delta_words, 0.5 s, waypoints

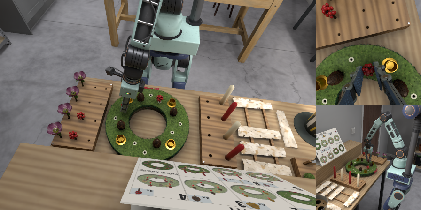R -95 664 435, -21 98 2, 7 0 100, 28. Base. Camera 716, 6 83 55, 100 -7 0

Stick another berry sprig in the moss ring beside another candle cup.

R right 1 up 8 tipaway 0 open 16
